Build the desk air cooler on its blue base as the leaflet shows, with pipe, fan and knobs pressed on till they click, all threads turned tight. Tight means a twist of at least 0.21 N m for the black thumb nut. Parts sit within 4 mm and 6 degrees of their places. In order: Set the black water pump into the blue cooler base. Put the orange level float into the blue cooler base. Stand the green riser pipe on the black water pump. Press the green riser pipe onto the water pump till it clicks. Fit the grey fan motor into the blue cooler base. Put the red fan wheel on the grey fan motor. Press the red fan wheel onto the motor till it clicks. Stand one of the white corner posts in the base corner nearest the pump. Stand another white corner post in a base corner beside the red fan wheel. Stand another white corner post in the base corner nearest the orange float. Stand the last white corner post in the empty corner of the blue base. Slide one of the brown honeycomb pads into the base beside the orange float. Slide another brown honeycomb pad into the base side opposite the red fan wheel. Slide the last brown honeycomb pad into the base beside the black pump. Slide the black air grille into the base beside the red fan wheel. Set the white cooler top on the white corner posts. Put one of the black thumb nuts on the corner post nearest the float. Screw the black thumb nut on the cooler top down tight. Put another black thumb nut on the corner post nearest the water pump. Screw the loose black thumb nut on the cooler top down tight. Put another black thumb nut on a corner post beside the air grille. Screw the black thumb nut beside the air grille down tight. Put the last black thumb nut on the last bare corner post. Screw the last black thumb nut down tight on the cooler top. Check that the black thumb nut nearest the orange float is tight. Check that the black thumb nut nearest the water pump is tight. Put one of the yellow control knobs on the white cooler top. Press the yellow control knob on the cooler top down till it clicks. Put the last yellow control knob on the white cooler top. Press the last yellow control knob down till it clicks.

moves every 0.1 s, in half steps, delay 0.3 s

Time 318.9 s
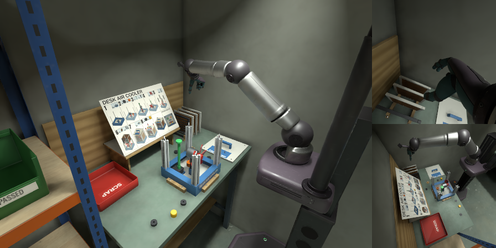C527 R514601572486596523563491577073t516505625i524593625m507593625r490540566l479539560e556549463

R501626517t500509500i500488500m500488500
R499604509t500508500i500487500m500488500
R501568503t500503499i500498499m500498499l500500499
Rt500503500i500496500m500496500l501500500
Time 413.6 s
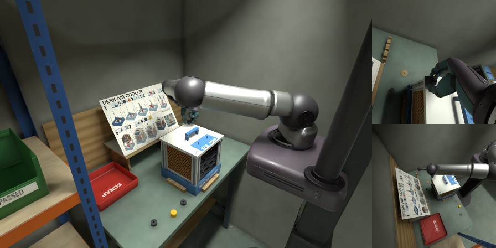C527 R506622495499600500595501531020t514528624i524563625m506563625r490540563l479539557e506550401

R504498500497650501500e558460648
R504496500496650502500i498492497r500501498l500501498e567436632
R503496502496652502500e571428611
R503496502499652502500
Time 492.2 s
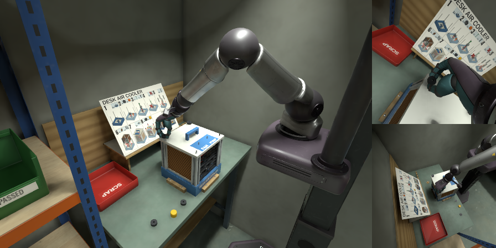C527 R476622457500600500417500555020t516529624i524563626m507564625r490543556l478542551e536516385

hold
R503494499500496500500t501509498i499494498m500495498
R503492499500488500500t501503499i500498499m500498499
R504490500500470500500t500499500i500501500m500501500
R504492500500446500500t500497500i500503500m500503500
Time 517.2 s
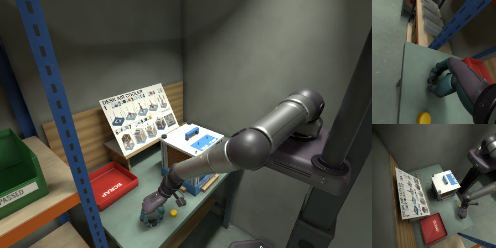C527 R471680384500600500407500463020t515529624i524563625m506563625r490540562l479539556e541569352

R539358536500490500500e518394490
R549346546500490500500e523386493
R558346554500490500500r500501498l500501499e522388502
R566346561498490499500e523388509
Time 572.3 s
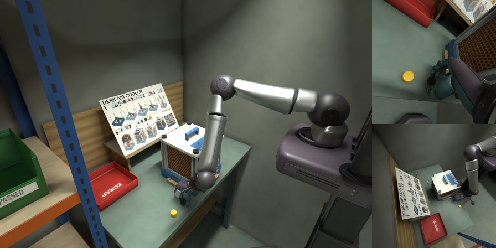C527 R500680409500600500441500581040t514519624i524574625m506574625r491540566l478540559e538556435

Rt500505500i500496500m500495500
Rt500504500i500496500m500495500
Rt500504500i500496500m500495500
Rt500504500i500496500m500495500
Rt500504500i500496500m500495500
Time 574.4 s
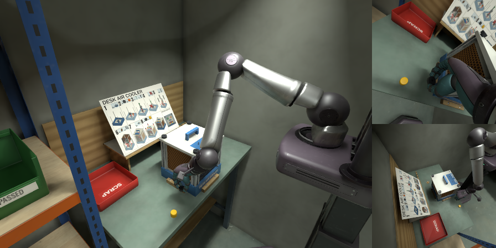C527 R499655409500600500428500569021t515529624i524564625m507564626r491540558l479540553e546533440

R559348573500458500500
R571360584500458500500r499501499
R583378599500458500500
R592396607500458500500e666396429
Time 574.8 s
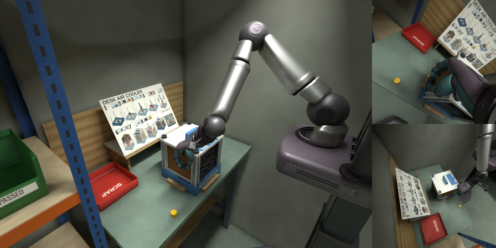C527 R502629414500600500414500551020t516529624i524564625m506563625r490541557l478542552e565508443

R591424604500462500500e626422415
R583448594500466500500e577442404
R575464585499470502500t500512497i499495498m500493497r500501499e543460414
R581480591499468502500e530478450
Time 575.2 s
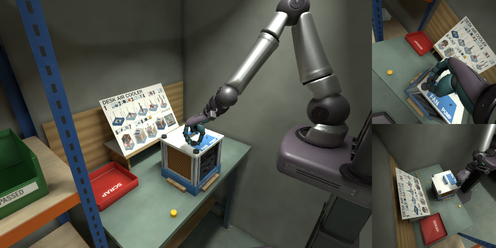C527 R513609428501600500405500531020t515529624i524564625m506563625r490542556l478542551e592488438

R598494605500464500500i499494498e533494496
R609520617500462500500t500512497i499495499
R613544619500462500500
R593566593498468499500t500513496i499494498
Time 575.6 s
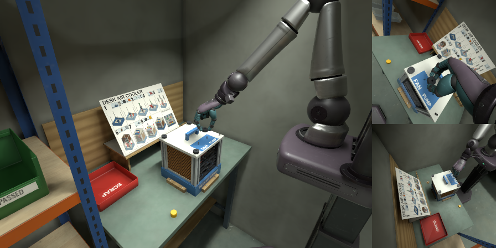C527 R524602442500600500401500514020t515529624i524564625m506563625r490542556l478542551e603481425

R564578564500478500500t500515496i499493498m500492497
R536566533t500513496i499494498m500493497
R516544512500494500500t500512497i500495499
hold
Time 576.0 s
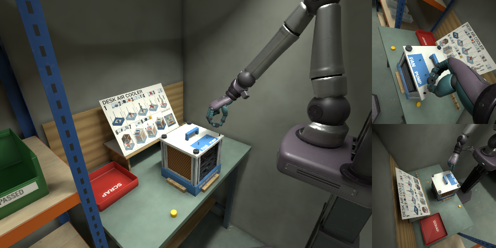C527 R540607460500600500400500495020t515528624i523564625m506563625r490543556l478542551e607483434

R504506498
hold
hold
R503504499499500502500
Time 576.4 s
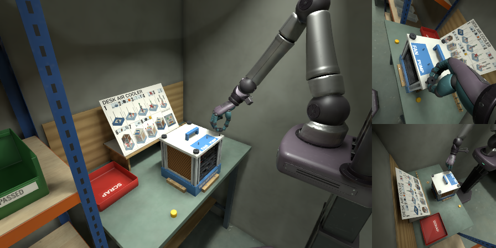C527 R544615464500600500401500489020t515528624i524564625m507563625r490543556l478542551e608488444

R503508499501500503500
R503516499
R503524499501500503500
R503526499
R501522498
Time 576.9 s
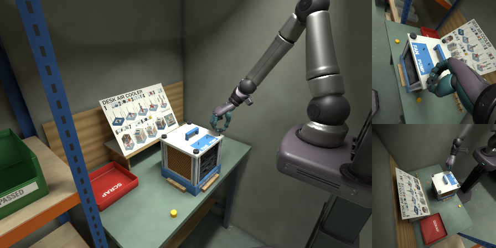C527 R544616464500600500401500489020t515528624i524563625m507563625r490543556l478542551e608489445

R503514499
hold
hold
Rt501514496i498494498m499492497
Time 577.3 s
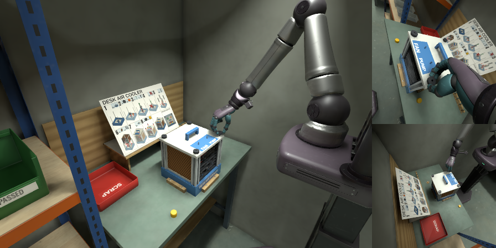C527 R544620464499600500401499489020t515528624i524563625m507563625r490543556l478542551e609491450

Rt501516496i498493498
Rt501517495m499491497
R503502499500502500500
R500502500500516500500
R500502500500530500500e523504509
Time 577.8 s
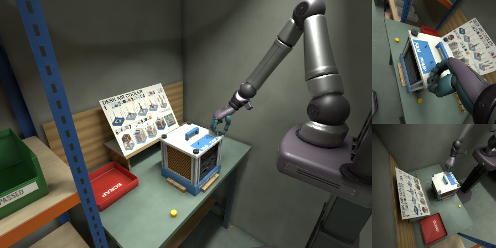C527 R544621464499600500401499489020t515529624i524564625m506563625r490543556l478542551e609492451

R500500500500542500500e525502506
R503502499498548499500e501494491
R504502498498548499500
R504502498498548499500
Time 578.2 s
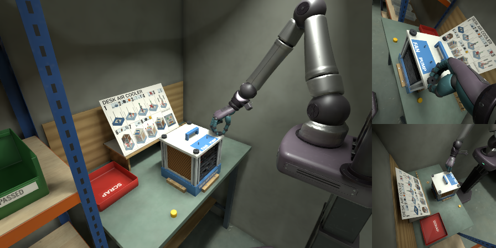C527 R544621464498600500400498495019t515529624i524563625m506563625r490543556l478542551e610492451

R503502499498548499500
R503500499500550500500
R503500499500550500500
R503500499501548498500
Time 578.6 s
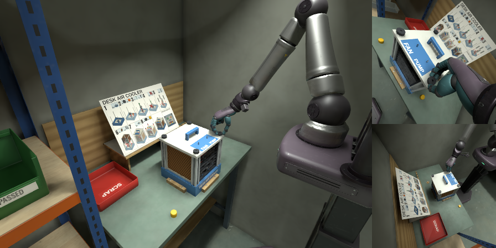C527 R544621464498600499402499519019t514529624i523563625m506563625r490543556l478542551e608490448

R503500499501546498500
R503502499501544498500
R503502499500544500500e428498429
R503502499500544500500
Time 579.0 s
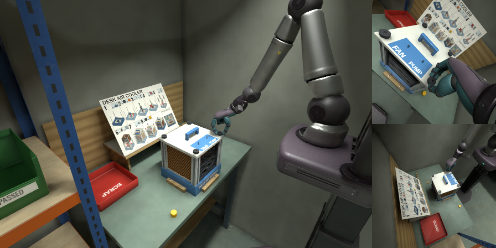C527 R544621464498600499410499543019t514529624i523563625m506563625r490543556l478542551e597487438

R503502499500544500500t503517495i499493497
R503502499500542500500e399516381
R503502499500546500500
R503502499500552500500
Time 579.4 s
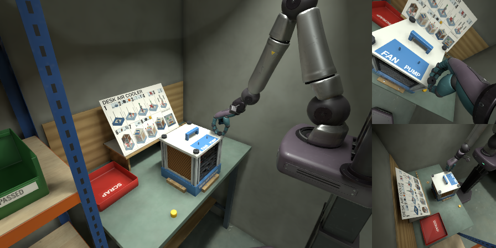C527 R544621464499600499421499562019t514529624i523563625m506563625r490543556l478542551e588486428

R503500499500558500500
R503500499501562498500
R503500499501564498500
R503500499501582498500
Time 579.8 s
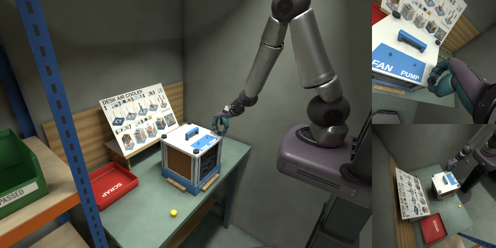C527 R544621464499600499438500578019t515529624i524564624m506563625r490543556l478542551e574489411

R503500499500608500500
R503500499500630500500
R503500499500644500500
R503500499501650498500
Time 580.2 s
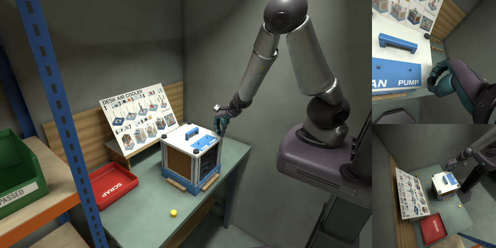C527 R544621464499600499467501594019t515529624i524564624m506563625r490543556l478542551e564495392

R503500499501652498500e484498612
R503500499499654497500e492496656
R503500499498654499500e507498691
R503500499498652499500e523508710
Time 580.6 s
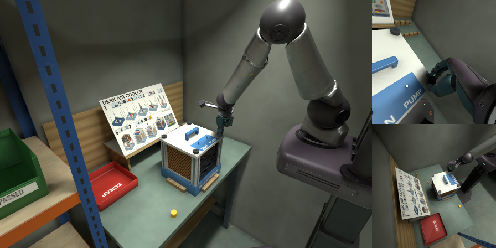C527 R544621464498600499534502594019t515529624i524564624m506563625r490543556l478542551e559500386

R503500499498650499500e544516722
R503500499497646498500e568528728
R503498499496646500500e593540726
R504500500496646500500e618552718
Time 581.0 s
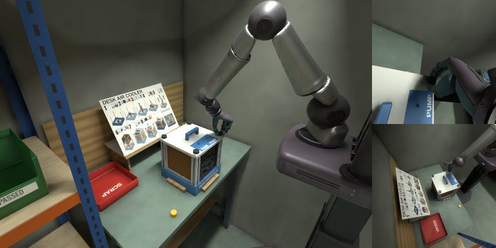C527 R544621464498600500591502542019t515529624i524564624m506562625r490543556l478542551e559499411

R504498500497650501500t500516495e643562705
R504498500497652501500e664572685
R504498500497654501500e678574658
R502498501496654502500e686572628
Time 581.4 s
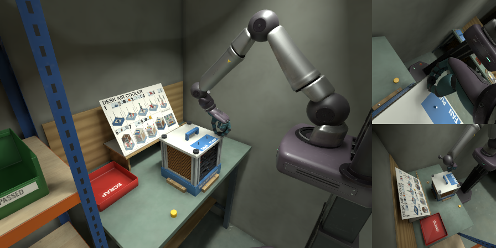C527 R544621464499600500595501469019t516529624i524564624m506562625r490543556l478542551e570504443

R502498501496654502500e687564596
R502498501496654502500e685554565
R502498501496654500500e678538537
R503500499496654500500e675532516
